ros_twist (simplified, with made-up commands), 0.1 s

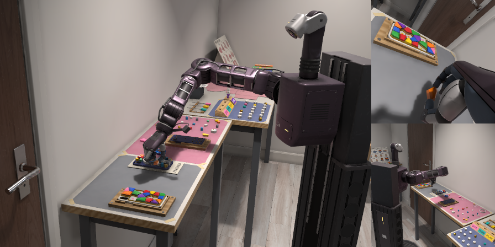R 549 -109 879, -1 -1 -100, 86 51 -1, 13, tips 14 20 90, 14 56 91, 5 36 60, -8 34 53, -17 33 49. Base. Camera 759 1154 1500, -23 -91 -34, -97 23 3

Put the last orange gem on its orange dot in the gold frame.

twist: {linear: {x: 0.050, y: 0.232, z: 0.000}, angular: {x: 0.03, y: 0.03, z: -0.41}}
gripper: {position: 0.012}
thumb: {thumb_x: 0.000, thumb_y: 0.000, thumb_z: 0.000}
index: {index_x: 0.000, index_y: 0.000, index_z: 0.000}
middle: {middle_x: 0.000, middle_y: 0.000, middle_z: 0.000}
ring: {ring_x: 0.000, ring_y: 0.000, ring_z: 0.000}
little: {little_x: 0.000, little_y: 0.000, little_z: 0.000}
cmd_vel: {linear: {x: 0.000, y: 0.000}, angular: {z: 0.00}}
